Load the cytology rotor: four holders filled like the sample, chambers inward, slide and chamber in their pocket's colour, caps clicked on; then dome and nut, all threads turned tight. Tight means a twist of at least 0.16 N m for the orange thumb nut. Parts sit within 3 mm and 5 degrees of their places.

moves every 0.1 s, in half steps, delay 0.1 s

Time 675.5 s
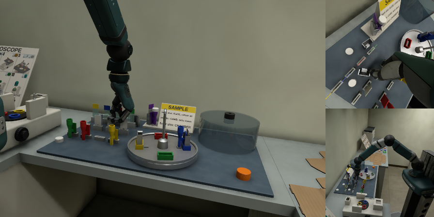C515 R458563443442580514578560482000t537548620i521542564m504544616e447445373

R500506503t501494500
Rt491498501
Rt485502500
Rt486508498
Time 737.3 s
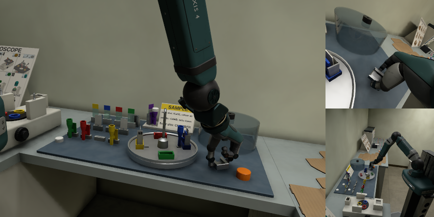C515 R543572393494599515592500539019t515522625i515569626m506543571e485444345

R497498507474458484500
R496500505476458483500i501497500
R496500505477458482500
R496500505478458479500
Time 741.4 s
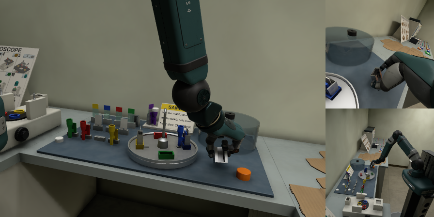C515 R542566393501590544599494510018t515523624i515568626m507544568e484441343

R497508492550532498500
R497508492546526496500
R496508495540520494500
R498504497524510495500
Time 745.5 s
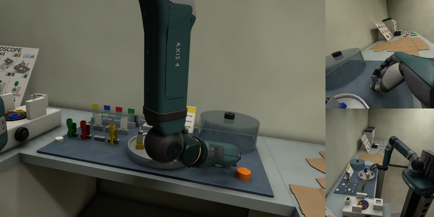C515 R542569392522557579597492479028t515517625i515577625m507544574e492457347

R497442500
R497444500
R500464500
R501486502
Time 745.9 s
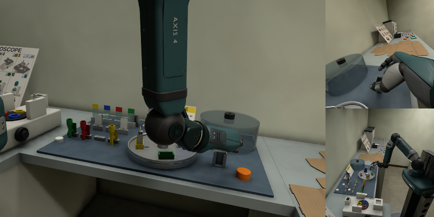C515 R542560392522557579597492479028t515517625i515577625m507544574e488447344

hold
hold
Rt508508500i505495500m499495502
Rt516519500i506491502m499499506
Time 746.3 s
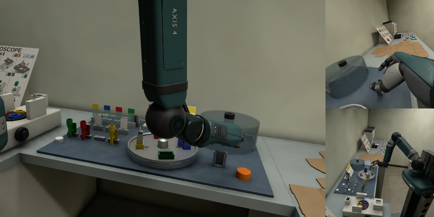C515 R542557392522557579597492479028t515517625i515577625m507544574e487445344

Rt516526496i505481496m499499507
Rt514527493i503481495m500500508
Rt511522492i501481494m500499506
Rt508514494i499482492m500499506
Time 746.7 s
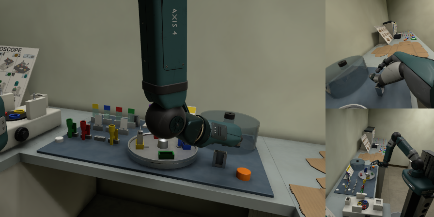C515 R542557392522557579597492479000t531541622i521560623m506541582e487445344

Rt506507496i498483490m500499506
Rt504503498i498484490m500499506
Ri499489491m500499506
Ri499493492m500499506
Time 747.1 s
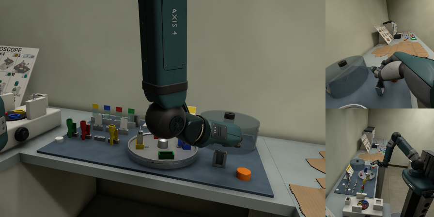C515 R542557392522557579597492479000t540554616i520539612m506540590e487445344

Rm500500506
Ri499498495m500500506
R500500500498500501500i499498494m500501506
R507498503485498511500i500498494m500501506
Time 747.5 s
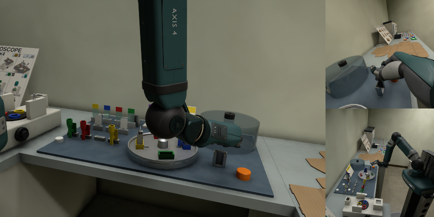C515 R542557392522557579597492479000t542555616i519532604m506539597e487445344

R514496505472494523500i500498494m500501506
R514494505460490534500i500499494m500501506
R515492504452486539500i500499494m499501506
R514492502450484543500i500499494m499502506
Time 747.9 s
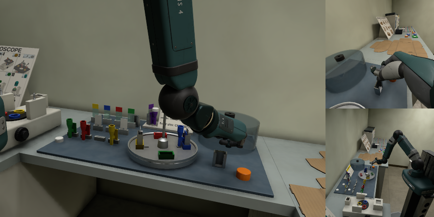C515 R544557393509573568599503483000t542555616i519530597m506540605e483438341

R514494502452482547500i500499494m500502506
R514494502453482548500i500499494m500502506
R514494502456480549500i500500494m501502505
R517496503459480549500i500500494m500502503
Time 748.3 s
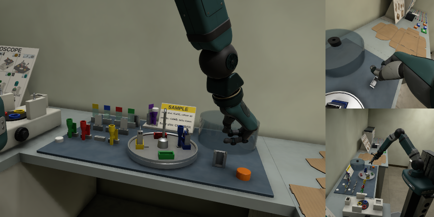C515 R546556393476589539595530490000t542555616i519530591m505543613e481436340

R517498503462480547500i500500494
R511506502474484536500i500500493
R506514501485490523500i500500493
R501512502i500500493
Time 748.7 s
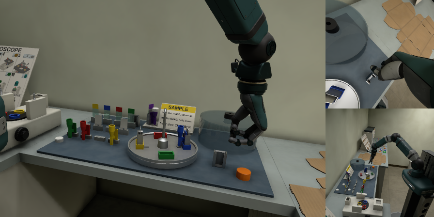C515 R548556392444582511582557491000t542555615i519531586m505545616e489449344

Ri500500493
R500500500500500500500i500501494
Ri501501494
Ri501501494
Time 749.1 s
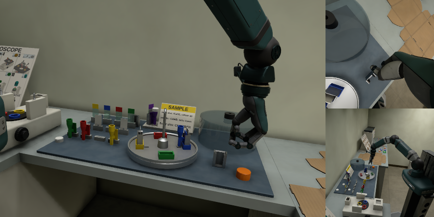C515 R548557392440580507579560491000t542555615i519532580m505545616e491454346

Ri501501494
Ri500502494
Rt500500499i500502494
Ri500502494
Rt499500499i500502494
Rt499501499i501502494
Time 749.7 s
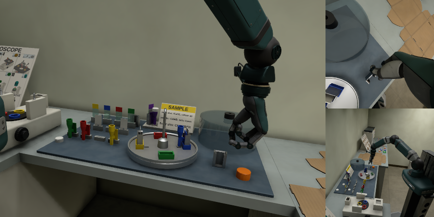C515 R548558392440580507579560491000t543555615i519535574m505545616e491454346

Ri501502495
R497502500t499500500
R488508501t499500500i500501497
R477514502i500501497
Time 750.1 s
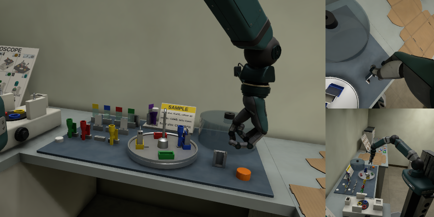C515 R548558392440580507579560491000t542555614i520538569m505545616e491454346

R468520503i500501497
R467524502i501502497
R474528502
R484528502t500500499i501502498
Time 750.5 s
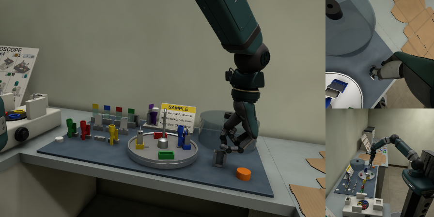C515 R542562393440580507579560491000t542555614i520539566m505545616e489452347

R492526503i500502498
R498518504
R500510503t500501499
hold
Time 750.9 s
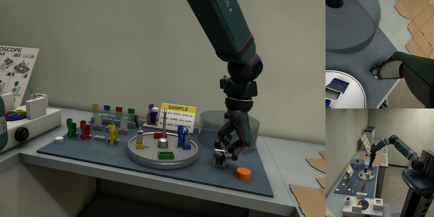C515 R540567393440580507579560491000t541555613i521542564m505545616e490454348

R500500500t500502499
hold
hold
Rt492502500
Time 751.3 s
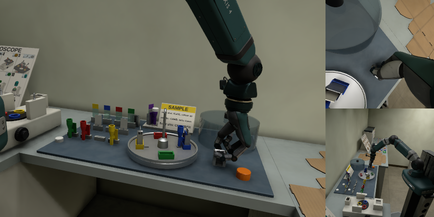C515 R540567393440580507579560491000t541557612i520542563m505545616e490454348

hold
Rt492501500
Rt493500500
Rt493497501
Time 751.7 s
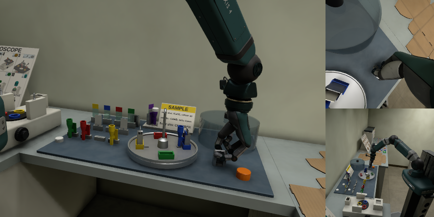C515 R540567393440580507579560491000t535558613i520542563m505545616e490454348

Rt493496502m500499501
Rt493495502
Rt493497501
Rt493499500
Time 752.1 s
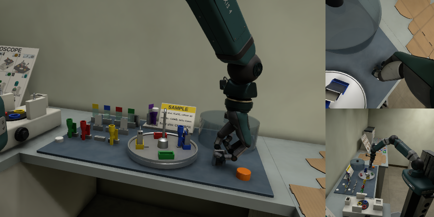C515 R540567393440580507579560491000t532555613i520542563m505544616e490454348

Rt494502499m500502500
hold
hold
R500480500
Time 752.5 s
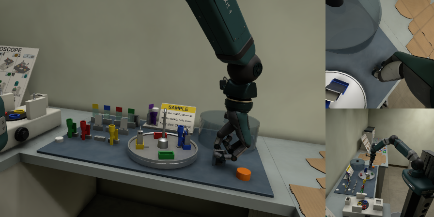C515 R540567393440580507579560491000t532556612i520542563m505544616e490454348

R500458500
R499430498
R497410500
R496404501500494500500
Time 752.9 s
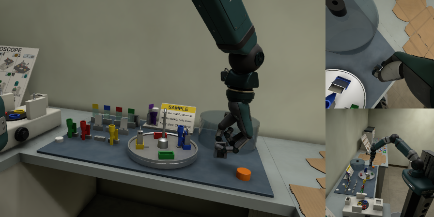C515 R540559393441580507580560491000t532556612i520542563m505545616e488449347

R494412502498486501500
R490434503498470501500
R487460502498452501500
R480480502500440500500
